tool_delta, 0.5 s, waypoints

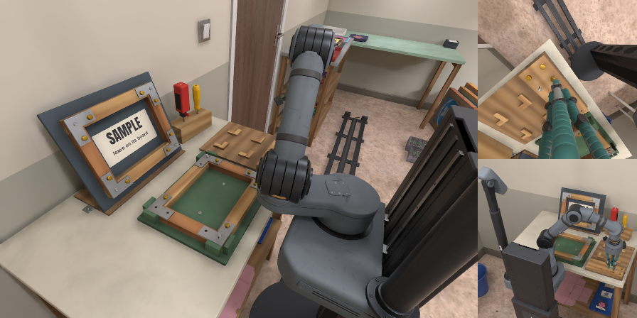R 232 514 809, 0 100 -1, 93 0 -36, 21. Base. Camera 582, 4 62 79, 100 -7 0

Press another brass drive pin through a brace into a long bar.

R515501516501501500500 B500500500
